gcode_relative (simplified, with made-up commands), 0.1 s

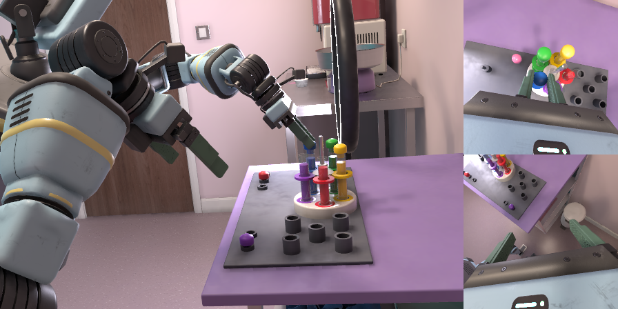R 426 -155 278, 40 47 -79, 77 -64 0, 110. L 557 366 161, 60 1 -80, 2 -100 0, 27. Camera 641 -867 482, -21 94 -26, 98 19 -11

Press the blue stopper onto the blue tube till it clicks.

T2 G91 G1 X0.7 Y0.0 Z8.0 A0.0 B0.0 C0.0 S18.5
